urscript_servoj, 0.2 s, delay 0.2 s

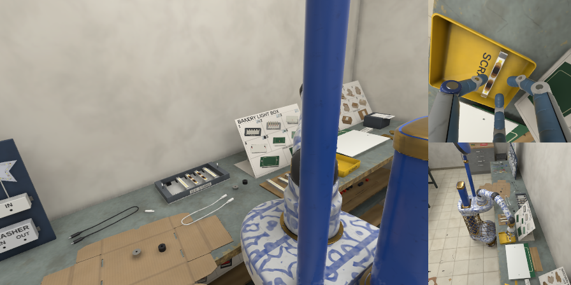R joints 50 61 -13 57 11 61 -60, 399 -522 63, -2 -5 -100, 100 -1 -2, 37, tips 0 -32 147, 20 12 146, -21 12 147. Torso joints 586. Base. Camera -280 452 594, 82 -44 -36, -51 -86 -10
servoj([0.8681, 1.0642, -0.2333, 0.9976, 0.1842, 1.0669, -1.0556])
rq_move(188)
set_thumb([0.000, -0.032, 0.147])
set_index([0.020, 0.012, 0.146])
set_middle([-0.021, 0.012, 0.147])
set_torso([0.586])
set_base([0.000, 0.000, 0.0000])

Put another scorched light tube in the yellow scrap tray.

servoj([0.6775, 0.8038, -0.3021, 1.3319, 0.2110, 1.0222, -0.7130])
rq_move(190)
set_thumb([0.000, -0.027, 0.147])
set_index([0.022, 0.013, 0.146])
set_middle([-0.023, 0.013, 0.147])
